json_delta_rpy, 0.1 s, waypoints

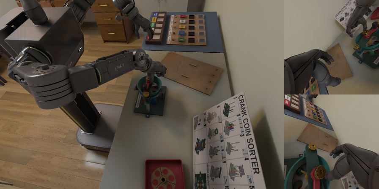R 544 -41 1005, 0 0 -100, 74 67 0, 51, tips 9 11 105, 20 74 106, 5 75 106, -9 34 55, -18 33 50. L 456 162 1079, -1 0 -100, -99 17 0, 49, tips 13 -8 104, 20 -70 105, 6 -70 105, -8 -34 55, -18 -32 50. Base. Camera 629 -543 1556, -19 57 -80, 98 19 -10

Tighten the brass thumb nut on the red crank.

{"right": {"position": {"x": -22.8, "y": 15.9, "z": 0.2}, "rotation": {"roll": -0.4, "pitch": 0.4, "yaw": 0.1}, "grip": 0.73, "thumb": {"thumb_x": 3.4, "thumb_y": -8.1, "thumb_z": -0.5}, "index": {"index_x": -0.1, "index_y": -0.2, "index_z": -0.1}, "middle": {"middle_x": 0.0, "middle_y": 0.2, "middle_z": 0.0}, "ring": {"ring_x": 0.0, "ring_y": 0.0, "ring_z": 0.2}, "little": {"little_x": 0.2, "little_y": 0.0, "little_z": 0.0}}, "left": {"position": {"x": -0.6, "y": -0.5, "z": 0.4}, "thumb": {"thumb_x": 0.1, "thumb_y": -0.2, "thumb_z": 0.0}, "index": {"index_x": 0.0, "index_y": -0.2, "index_z": 0.0}, "middle": {"middle_x": 0.0, "middle_y": -0.1, "middle_z": 0.0}, "ring": {"ring_x": 0.0, "ring_y": 0.0, "ring_z": -0.6}, "little": {"little_x": 0.9, "little_y": -0.1, "little_z": 0.0}}, "base": {"forward": -0.3, "left": 0.3, "turn_left": 0.0}}
